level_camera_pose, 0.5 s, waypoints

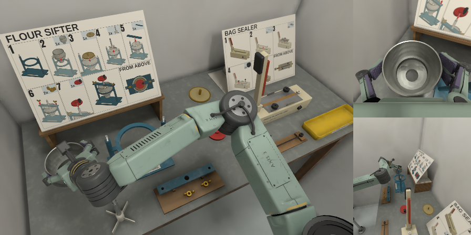R -290 603 341, -61 58 54, 66 0 75, 113. Base. Camera 756, 3 76 65, 100 -4 0
R427651335439558554566500575113 B500500500

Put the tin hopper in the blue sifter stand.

R462624324454557568583500556099
